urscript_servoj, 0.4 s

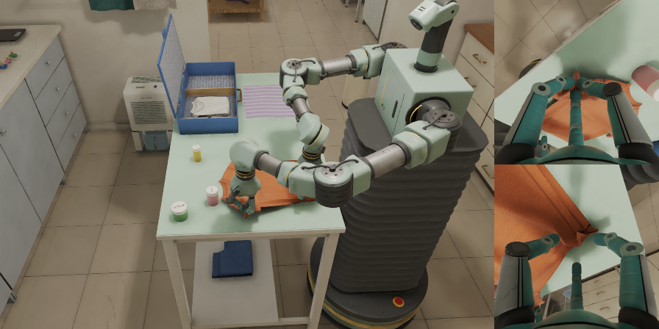R joints 88 -6 -100 97 -122 96 138, 372 128 894, 0 0 -100, -44 90 0, 59, tips 0 -38 147, 33 19 147, -33 19 147. L joints 86 32 -94 78 -122 99 12, 583 208 897, -1 -1 -100, 100 -6 -1, 3, tips 0 9 145, 9 -6 145, -7 -6 143. Torso joints 376. Base. Camera 601 1084 1855, -2 -75 -66, -100 3 -1
servoj([1.5410, -0.1103, -1.7540, 1.6889, -2.1319, 1.6738, 2.4171]) # right
rq_move(148) # right
set_thumb([0.000, -0.038, 0.147]) # right
set_index([0.033, 0.019, 0.147]) # right
set_middle([-0.033, 0.019, 0.147]) # right
servoj([1.4983, 0.5611, -1.6477, 1.3633, -2.1358, 1.7319, 0.2174]) # left
rq_move(250) # left
set_thumb([0.000, 0.009, 0.145]) # left
set_index([0.009, -0.006, 0.145]) # left
set_middle([-0.007, -0.006, 0.143]) # left
set_torso([0.376])
set_base([0.000, 0.000, 0.0000])

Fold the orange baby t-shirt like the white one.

servoj([1.5406, -0.1094, -1.7543, 1.6912, -2.1331, 1.6734, 2.4188]) # right
set_thumb([0.000, -0.038, 0.146]) # right
servoj([1.4925, 0.5469, -1.6439, 1.3583, -2.1449, 1.7222, 0.2342]) # left
rq_move(201) # left
set_thumb([0.000, -0.018, 0.126]) # left
set_index([-0.023, 0.014, 0.115]) # left
set_middle([0.021, 0.013, 0.117]) # left
